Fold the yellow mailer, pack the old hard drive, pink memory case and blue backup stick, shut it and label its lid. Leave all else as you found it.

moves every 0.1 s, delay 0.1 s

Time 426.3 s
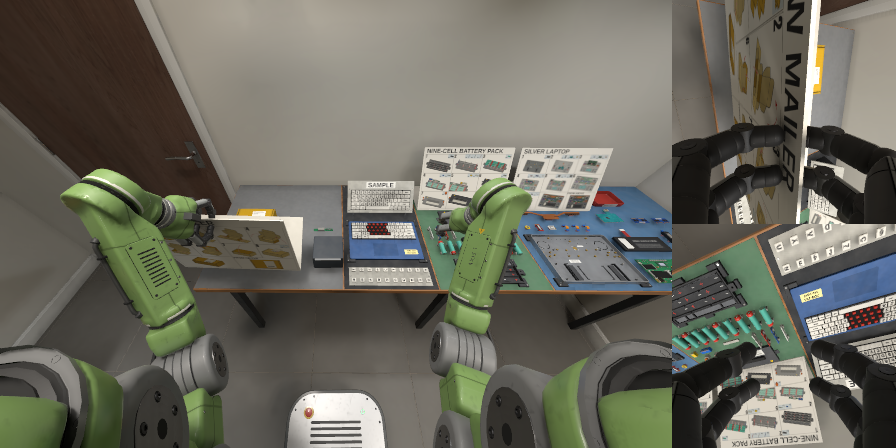C548 R591627360516588544406500533045t518469647i518531647m482531646r482470647e561620276 L415607348501584554502446584003t518511630i518493629m482492630r482510631e439609267

hold
Lt500496497
hold
L500502500
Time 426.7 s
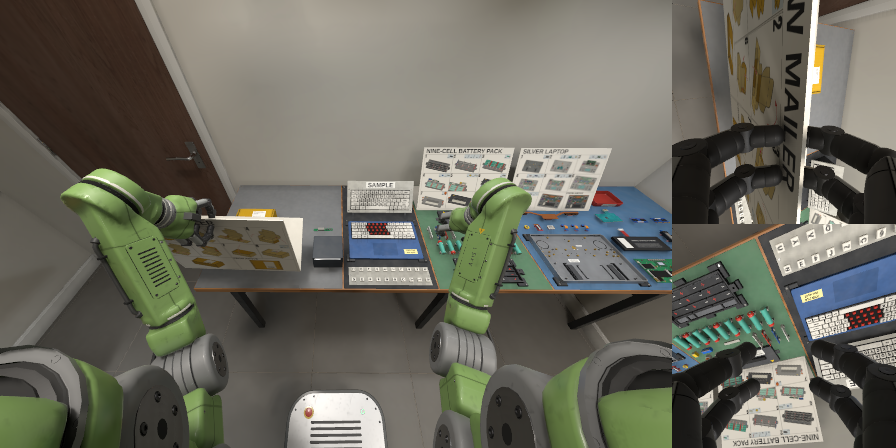C548 R591627361516588544406500533045t518469647i518531647m482531646r482470647e561620276 L415606349501584554502446584003t518511630i518493629m482492630r482510631e439609267

L500516500500500500500
L500530502499500500500
L500535504499500500500
L500535505499499500500
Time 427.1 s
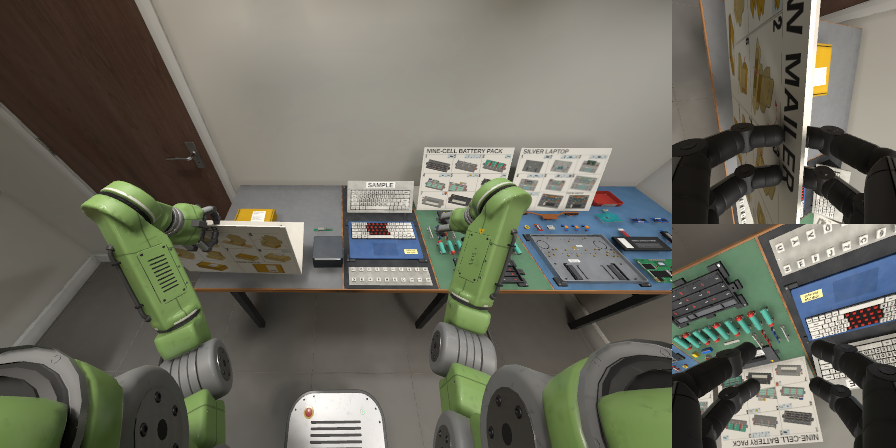C548 R591627361516588544406500533045t518469647i518531647m482531646r482470647e561620276 L415618350501585553502447585003t518511630i518492629m482492630r482510631e440615266

L500532504
L500526502500500500500
L500519500
L500512501500500500500
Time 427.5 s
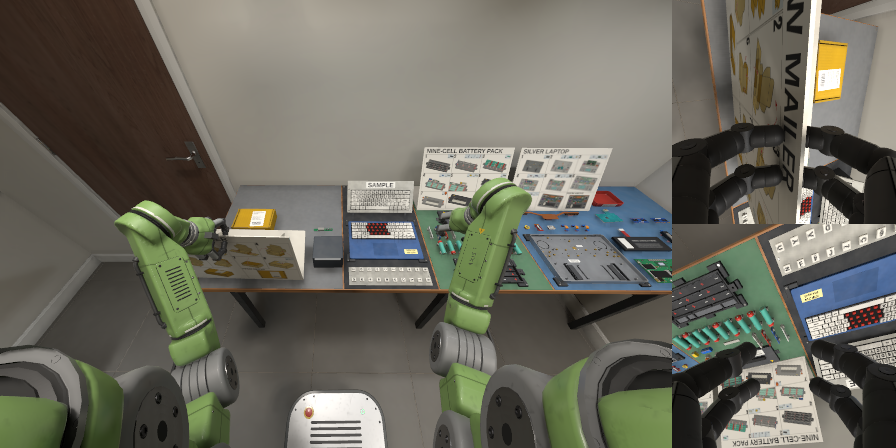C548 R591627360516588544406500533045t518469647i518531647m482531646r482470647e561620276 L415629352501586551502449586003t518511630i518492629m482492630r482510631e441620264

L501505513497500500500
L501500527494500500500i500503499
L501502534492500500500m500506498
L501504535492500500500
